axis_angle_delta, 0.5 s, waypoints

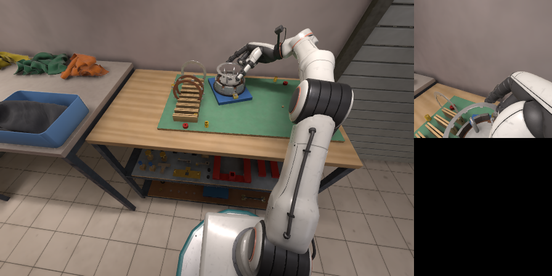R 787 104 896, -25 74 -62, 95 32 1, 90, tips 21 -9 177, 21 140 178, 9 64 89, -14 61 80, -31 59 72. Base. Head 5 52. Camera 18 163 1313, 62 6 -78, 9 -100 0

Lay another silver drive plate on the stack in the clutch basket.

position: 0.1 -0.5 -1.2; rotation: 0.99 0.16 0.00 1.1; gripper: 7.4; thumb: 0.1 1.4 0.3; index: 0.0 -1.6 0.2; middle: 0.0 0.0 0.0; ring: 0.0 0.0 0.0; little: 0.1 0.0 0.0
base: 0.0 0.0 0.0
